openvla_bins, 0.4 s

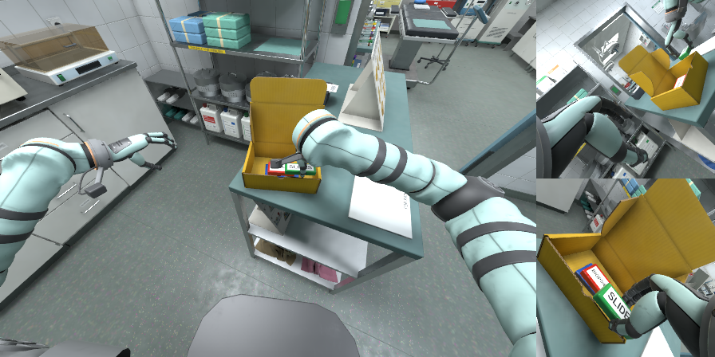R 92 -30 490, 10 62 78, 1 -78 62, 26, tips 12 18 104, 17 57 105, 4 56 106. L -275 -58 477, 35 24 91, -57 82 -1, 56, tips 13 -5 105, 18 -73 105, 3 -73 105. Base. Camera 1344, -2 -62 -78

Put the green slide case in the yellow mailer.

101 108 151 128 127 127 36 128 128 128 128 128 128 128 128 128 128 128 128 128 128 128 176 128 128 128 128 128 128 128 128 128 128 128 128
